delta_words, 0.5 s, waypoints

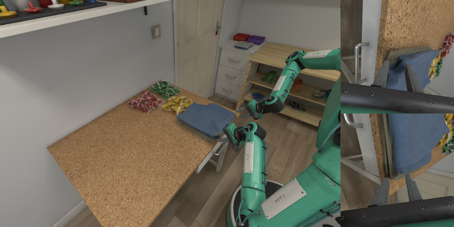R 410 708 785, -54 69 48, -59 -72 37, 34. L 237 711 599, -55 69 47, -53 -72 45, 33. Base. Camera 1555, -3 66 75, 100 4 0

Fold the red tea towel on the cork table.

R right 16 up 95 near 15 tipnear 14 tipright 16 open 6 L right 17 up 96 near 13 tipnear 14 tipright 16 open 7 B500500500
